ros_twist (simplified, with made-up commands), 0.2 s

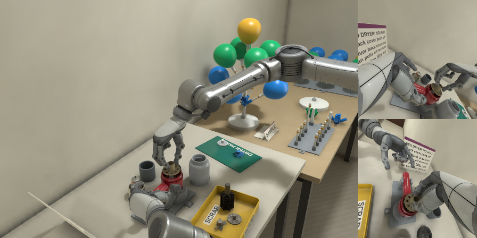R 691 59 142, -11 3 -99, 50 87 -3, 16, tips 16 35 134, 26 67 135, 7 67 136, -11 47 60. L 646 187 151, 32 -88 -34, -94 -34 0, 55, tips 11 -2 134, 16 -100 135, 6 -47 80, -11 -44 71. Base. Camera 158 702 735, 54 -70 -46, -80 -59 -4

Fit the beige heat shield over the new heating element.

right_twist: {linear: {x: -0.001, y: -0.002, z: 0.000}, angular: {x: 0.00, y: 0.00, z: 0.00}}
right_gripper: {position: 0.001}
right_thumb: {thumb_x: 0.000, thumb_y: 0.000, thumb_z: 0.000}
right_index: {index_x: 0.000, index_y: 0.000, index_z: 0.000}
right_middle: {middle_x: 0.000, middle_y: 0.000, middle_z: 0.000}
right_ring: {ring_x: 0.000, ring_y: 0.000, ring_z: 0.000}
left_twist: {linear: {x: 0.000, y: 0.000, z: 0.000}, angular: {x: 0.00, y: 0.00, z: 0.00}}
left_gripper: {position: 0.055}
left_thumb: {thumb_x: 0.000, thumb_y: 0.000, thumb_z: 0.000}
left_index: {index_x: 0.000, index_y: 0.000, index_z: 0.000}
left_middle: {middle_x: 0.000, middle_y: 0.000, middle_z: 0.000}
left_ring: {ring_x: 0.000, ring_y: 0.000, ring_z: 0.000}
cmd_vel: {linear: {x: 0.000, y: 0.000}, angular: {z: 0.00}}
